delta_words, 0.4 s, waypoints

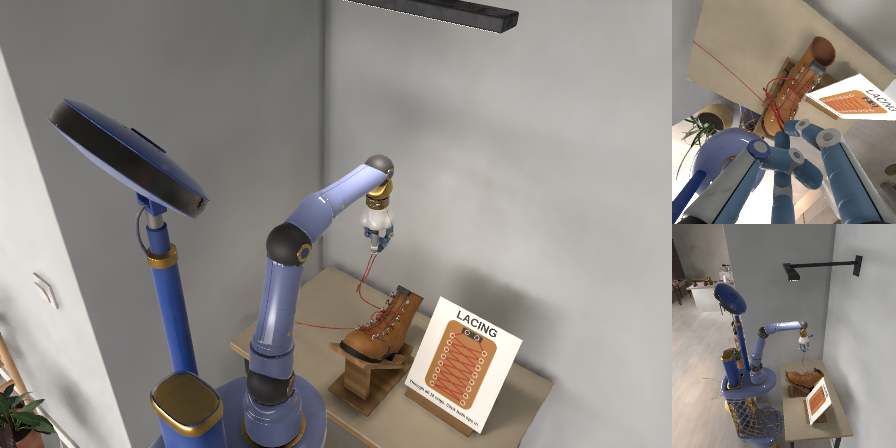R 128 910 1185, 4 100 4, 78 0 -62, 13, tips 0 28 100, 8 4 147, -6 1 145. Base. Camera 2174, 1 57 82, 100 -2 0

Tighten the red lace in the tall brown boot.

R right 0 tipleft 1 close 13t500499498i495498497m502501500 B500500500
